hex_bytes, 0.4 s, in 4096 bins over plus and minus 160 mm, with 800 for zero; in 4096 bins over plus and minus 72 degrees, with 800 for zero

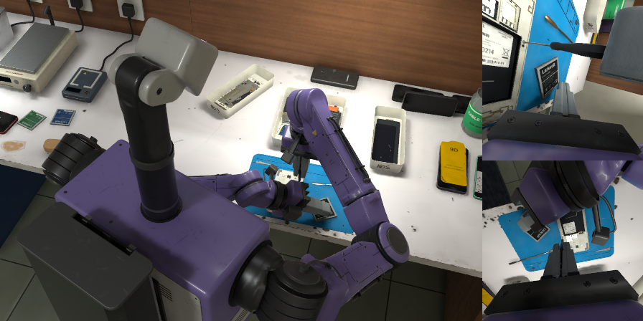R 143 1071 916, 1 100 0, -95 0 30, 7. L 199 1132 844, 88 47 7, 47 -88 -5, 0. Base. Camera 1165, 0 75 66, 100 0 0

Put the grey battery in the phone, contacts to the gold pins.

7F97F172D800800800FFF8047FF7EC800800800FFF800800800
